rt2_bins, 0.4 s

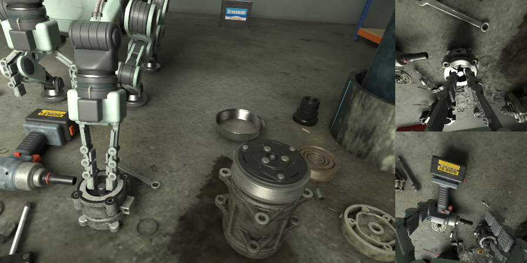R 481 28 162, 0 0 -100, 0 100 0, 116. L 657 191 94, 29 0 -96, 0 100 0, 21. Camera 1010 351 436, -84 2 -54, -2 100 6

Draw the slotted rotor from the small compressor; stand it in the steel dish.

0 128 128 128 128 128 128 0 128 128 120 128 128 128 209
